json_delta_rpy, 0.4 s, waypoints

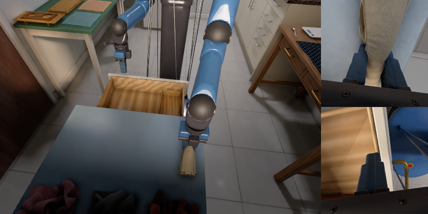R 225 -243 137, 13 0 -99, -99 0 -13, 0. L 630 114 136, 0 0 -100, 0 100 0, 25. Base. Camera 956 28 727, -65 -6 -76, -12 99 3

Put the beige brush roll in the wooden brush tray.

{"right": {"position": {"x": 0.1, "y": 0.1, "z": 0.1}, "grip": 0.04}, "left": {"position": {"x": -5.8, "y": -0.7, "z": 21.1}, "rotation": {"roll": 0.2, "pitch": -0.1, "yaw": 0.1}, "grip": 0.19}, "base": {"forward": 0.0, "left": -0.1, "turn_left": 0.0}}
